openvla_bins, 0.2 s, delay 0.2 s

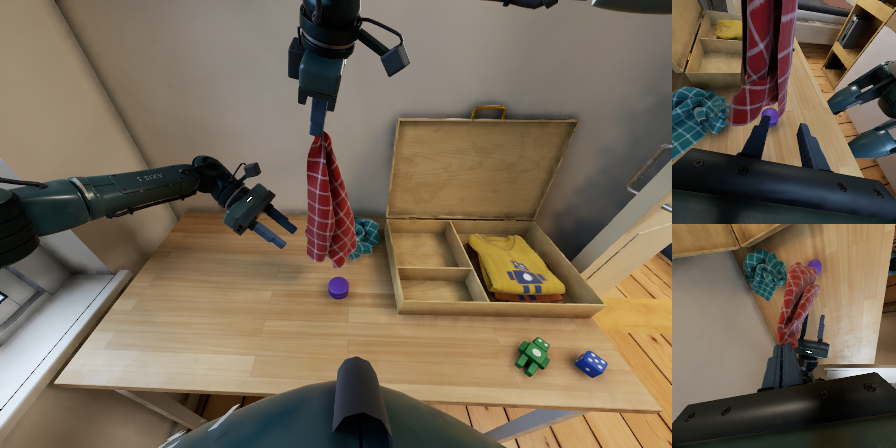R -31 -158 404, -17 47 86, -13 86 -50, 1. L -112 26 557, 77 62 16, -37 63 -68, 39. Base. Head 4 42. Camera 1320, 0 -74 -67

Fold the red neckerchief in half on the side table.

128 128 128 128 128 128 0 135 134 131 128 129 129 85 128 128 128 128 128
